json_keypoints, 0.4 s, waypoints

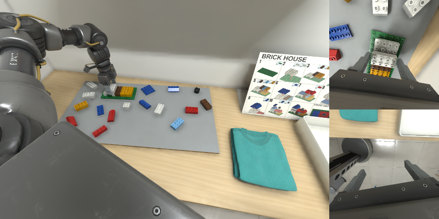R 312 -409 284, 0 0 -100, 61 -79 0, 110. L 470 612 55, 0 0 -100, 88 47 0, 74. Base. Head 32 51. Camera 115 41 605, 53 33 -78, 53 -85 0
{"right": {"points": [312.6, -408.8, 404.1, 272.8, -357.6, 284.1, 352.0, -460.3, 284.1]}, "left": {"points": [470.2, 612.3, 174.9, 511.5, 634.8, 54.8, 428.4, 590.0, 55.0]}, "base": [0.0, 0.0, 0.000], "head": [0.558, 0.891]}

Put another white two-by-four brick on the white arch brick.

{"right": {"points": [312.7, -409.1, 403.8, 272.9, -357.9, 283.8, 352.1, -460.6, 283.8]}, "left": {"points": [468.9, 618.9, 196.6, 508.4, 644.1, 76.4, 428.5, 593.8, 76.7]}}
